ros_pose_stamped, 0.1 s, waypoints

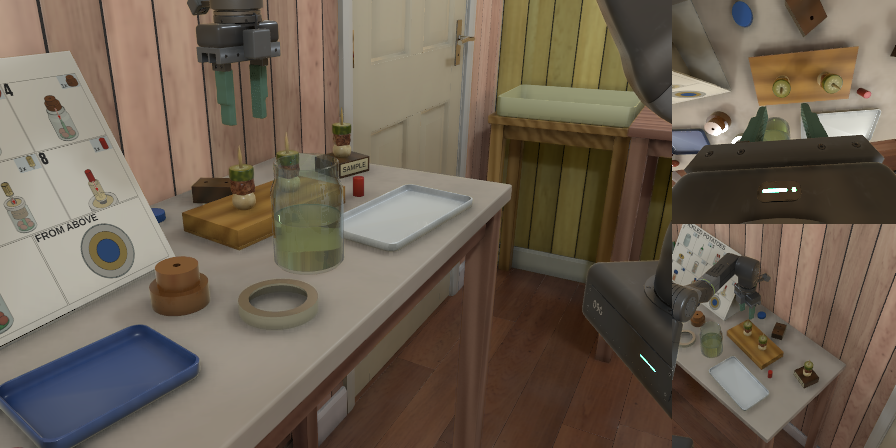R 643 -229 173, 0 0 -100, -66 -75 0, 48. Camera 551 628 340, -4 -93 -37, -100 5 -2
pose: {position: {x: 0.6428, y: -0.2290, z: 0.1731}, orientation: {x: -0.936, y: 0.352, z: -0.001, w: 0.000}}
gripper: {position: 0.0478}

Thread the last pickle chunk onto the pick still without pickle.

pose: {position: {x: 0.6238, y: -0.2211, z: 0.1969}, orientation: {x: -0.936, y: 0.351, z: 0.001, w: 0.001}}
